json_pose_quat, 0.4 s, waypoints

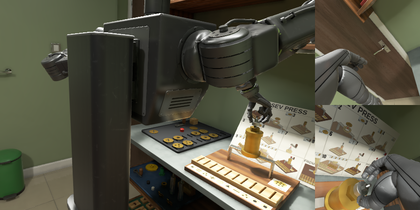R 507 -80 1071, 0 0 -100, 81 -58 1, 33, tips 9 16 104, 21 60 105, 6 62 105, -9 36 47, -18 34 43. L 294 609 1240, 31 14 -94, -85 -40 -34, 81, tips 13 10 103, 18 -89 104, 3 -90 105, -11 -90 102, -24 -88 86. Base. Camera -290 -459 1304, 60 76 -24, 79 -61 6
{"right": {"position": [0.507, -0.080, 1.071], "rotation": [0.003, 0.889, 0.458, 0.001], "gripper": 0.033, "thumb": [0.009, 0.016, 0.104], "index": [0.021, 0.060, 0.105], "middle": [0.006, 0.062, 0.105], "ring": [-0.009, 0.036, 0.047], "little": [-0.018, 0.034, 0.043]}, "left": {"position": [0.294, 0.609, 1.240], "rotation": [0.144, -0.831, 0.530, -0.093], "gripper": 0.081, "thumb": [0.013, 0.010, 0.103], "index": [0.018, -0.089, 0.104], "middle": [0.003, -0.090, 0.105], "ring": [-0.011, -0.090, 0.102], "little": [-0.024, -0.088, 0.086]}, "base": [0.000, 0.000, 0.000]}

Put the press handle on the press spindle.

{"right": {"position": [0.506, -0.080, 1.102], "rotation": [0.003, 0.889, 0.458, 0.000], "gripper": 0.040, "thumb": [0.012, 0.013, 0.104], "index": [0.020, 0.065, 0.105], "middle": [0.006, 0.066, 0.105], "ring": [-0.009, 0.034, 0.055], "little": [-0.017, 0.033, 0.047]}, "left": {"position": [0.294, 0.609, 1.241]}}
